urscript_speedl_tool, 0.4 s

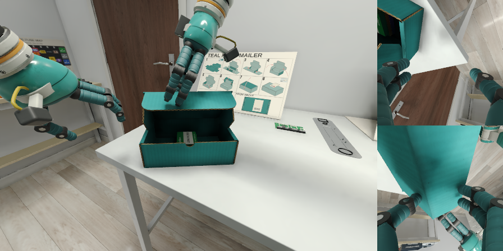R -28 74 298, -42 90 -13, 6 -12 -99, 55, tips 0 -37 146, 12 35 146, -12 35 147. L -204 132 268, 12 83 54, -89 33 -31, 92, tips 0 55 146, 12 -54 147, -12 -54 147. Base. Head -3 27. Camera 252, 0 45 89, 100 0 0

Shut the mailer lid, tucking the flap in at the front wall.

speedl(in_tool([0.000, 0.000, 0.000, 0.00, 0.00, 0.00]), a=5) # right
rq_move(146) # right
set_thumb([0.000, 0.000, 0.000]) # right
set_index([0.000, 0.002, 0.001]) # right
set_middle([0.000, 0.000, 0.000]) # right
speedl(in_tool([-0.036, -0.002, 0.015, 0.19, 0.80, -0.77]), a=5) # left
rq_move(69) # left
set_thumb([0.000, 0.000, 0.000]) # left
set_index([0.000, 0.000, 0.000]) # left
set_middle([0.000, 0.000, 0.000]) # left
set_base([0.000, 0.000, 0.000])
set_head([0.00, 0.00])
